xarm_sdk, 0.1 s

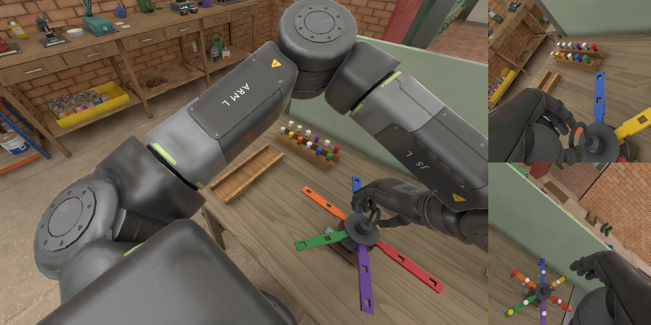R 416 -286 510, 0 0 -100, 100 0 0, 96, tips 15 -12 123, 21 106 124, 4 106 125, -13 107 122, -28 104 102. L 393 -6 191, 0 0 -100, -52 -86 0, 22, tips 16 -28 125, 21 -65 126, 4 -65 125, -13 -65 122, -27 -67 110. Base. Head 45 48. Camera 59 53 589, 45 47 -75, 71 -71 -2
right.set_servo_cartesian([415.8, -286.5, 509.6, 179.9, 0.1, 90.0])
right.set_gripper_position(850)
right.move_thumb(15.0, -12.0, 123.1)
right.move_index(21.1, 105.6, 124.2)
right.move_middle(4.0, 106.3, 125.3)
right.move_ring(-12.5, 106.7, 121.6)
right.move_little(-28.1, 104.4, 102.2)
left.set_servo_cartesian([393.3, -5.8, 190.6, 180.0, -0.1, -31.2])
left.set_gripper_position(195)
left.move_thumb(15.7, -28.2, 124.7)
left.move_index(21.1, -65.1, 125.6)
left.move_middle(3.8, -65.2, 124.9)
left.move_ring(-12.6, -65.1, 122.0)
left.move_little(-27.4, -67.3, 109.6)
base.move(0.0, 0.0, 0.0)
head.move(45.0, 48.1)

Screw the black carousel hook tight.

right.set_servo_cartesian([415.2, -287.2, 509.6, 179.9, 0.1, 89.9])
left.set_servo_cartesian([394.8, -4.4, 190.7, 180.0, 0.0, -59.0])
left.set_gripper_position(186)
left.move_thumb(14.4, -29.7, 124.7)
left.move_index(21.3, -64.5, 125.5)
left.move_middle(3.8, -65.3, 124.9)
left.move_little(-27.3, -67.4, 109.6)
base.move(0.0, -0.1, 0.0)
head.move(44.9, 48.0)
